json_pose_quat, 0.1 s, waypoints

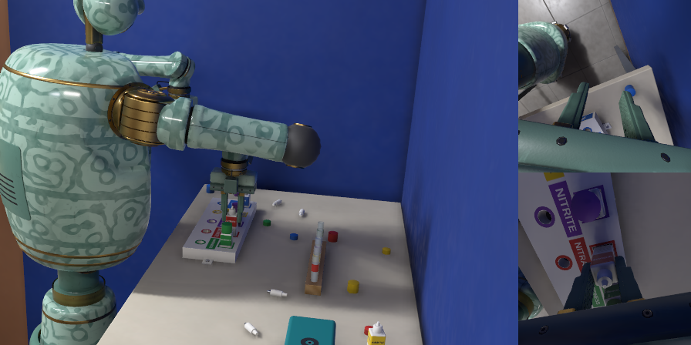R 356 -136 77, 0 0 -100, 69 -72 0, 27. L 441 262 177, 0 1 -100, 99 12 0, 40. Base. Camera -622 -1439 731, 60 74 -31, 79 -62 5
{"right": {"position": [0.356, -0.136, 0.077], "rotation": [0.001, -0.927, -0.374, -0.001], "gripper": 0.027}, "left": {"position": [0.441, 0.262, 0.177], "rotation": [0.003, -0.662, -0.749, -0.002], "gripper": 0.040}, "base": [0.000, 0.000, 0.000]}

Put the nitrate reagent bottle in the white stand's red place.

{"right": {"position": [0.357, -0.136, 0.060], "rotation": [0.004, -0.927, -0.376, 0.006], "gripper": 0.000}, "left": {"position": [0.441, 0.263, 0.176]}, "base": [0.000, -0.001, 0.000]}
